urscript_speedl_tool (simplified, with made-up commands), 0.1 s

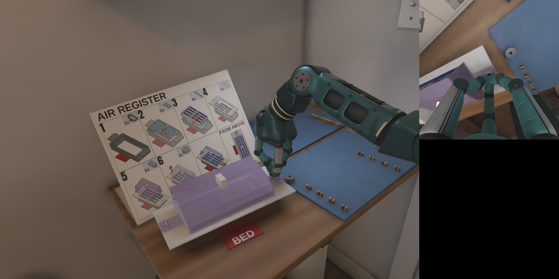R 110 442 600, -4 100 -2, 86 3 -50, 0, tips 0 -6 151, 5 3 151, -5 3 151. Base. Camera 525, -6 49 87, 99 12 0

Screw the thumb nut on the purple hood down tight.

speedl(in_tool([-0.007, 0.000, -0.045, 0.01, -0.03, 0.07]), a=5)
rq_move(187)
set_thumb([0.000, 0.000, 0.000])
set_index([0.000, 0.000, 0.000])
set_middle([0.000, 0.000, 0.000])
set_base([0.000, 0.000, 0.00])
